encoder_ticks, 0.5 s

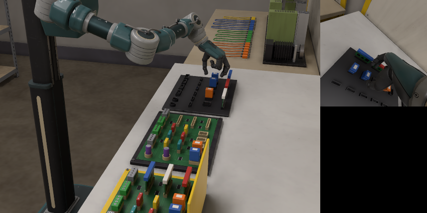R joints 70 4 -83 81 33 -83 77, 586 149 80, -1 -1 -100, 100 0 -1, 49, tips 15 14 124, 24 79 125, 7 79 125, -10 40 66, -21 39 60. Torso joints 769. Base. Camera 791 -1431 697, -24 87 -44, 96 26 0
2843,2096,1099,2971,2429,1105,2923,49,15,14,124,24,79,125,7,79,125,-10,40,66,-21,39,60,769,0,0,2048

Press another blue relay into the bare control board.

2833,2094,1096,2968,2417,1117,2931,48,15,16,124,24,78,125,7,78,125,-10,40,66,-21,39,60,769,0,0,2048
